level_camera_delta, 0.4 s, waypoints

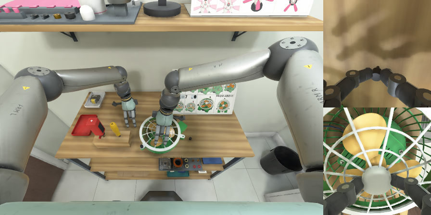R -6 575 334, -17 98 -4, 0 -4 -100, 32, tips 0 -26 143, 23 77 145, 0 24 146, -23 78 145. L -179 654 475, 11 99 -10, 4 9 99, 7, tips 0 12 144, 23 -78 145, 0 -12 146, -23 -78 145. Base. Head 0 50. Camera 696, 0 77 64, 100 0 0

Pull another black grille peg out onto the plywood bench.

R500510499500501500485t500531487i500499501m500452472r500500500 L500506501501500500493t500471482i500500500m500543469r500500500 B500500500
